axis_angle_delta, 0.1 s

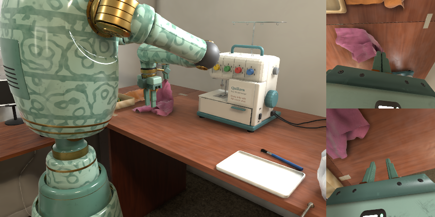R 353 -36 86, 4 -2 -100, -5 -100 2, 30. L 576 102 154, 8 -2 -100, 97 -21 8, 2. Base. Camera -355 -870 416, 65 69 -31, 73 -68 0

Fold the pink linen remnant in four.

right position: 1.2 4.4 -0.3; rotation: 0.16 0.66 0.74 2.0
left position: 0.0 0.0 0.0; gripper: 0.4
